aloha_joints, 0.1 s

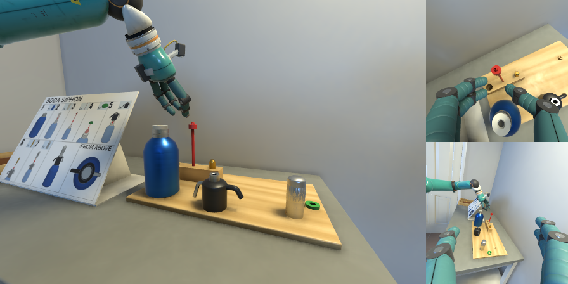R joints 40 58 29 111 125 -72 39, 451 -249 359, 32 95 -7, 90 -28 33, 126, tips 0 -75 146, 12 74 147, -12 74 147. L joints 73 83 -30 119 -111 80 -63, 564 289 213, 63 -5 -77, -36 -90 -25, 29, tips 0 22 144, 12 -24 145, -12 -24 145. Torso joints 423. Base. Head 23 8. Camera 187 36 196, 91 39 -15, 39 -92 0
[1.266, 1.440, -0.517, 2.081, -1.944, 1.402, -1.100, 0.23, 0.000, 0.022, 0.144, 0.012, -0.024, 0.145, -0.012, -0.024, 0.145, 0.695, 1.016, 0.504, 1.940, 2.179, -1.259, 0.681, 1.00, 0.000, -0.075, 0.146, 0.012, 0.074, 0.147, -0.012, 0.074, 0.147, 0.423, 0.000, 0.000, 0.000, 0.403, 0.146]

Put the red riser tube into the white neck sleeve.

[1.269, 1.389, -0.544, 2.028, -2.011, 1.354, -1.147, 0.30, 0.000, 0.028, 0.146, 0.012, -0.027, 0.147, -0.012, -0.026, 0.147, 0.694, 1.015, 0.505, 1.941, 2.179, -1.259, 0.681, 1.00, 0.000, -0.075, 0.146, 0.012, 0.074, 0.147, -0.012, 0.074, 0.147, 0.424, 0.000, 0.000, 0.000, 0.401, 0.146]
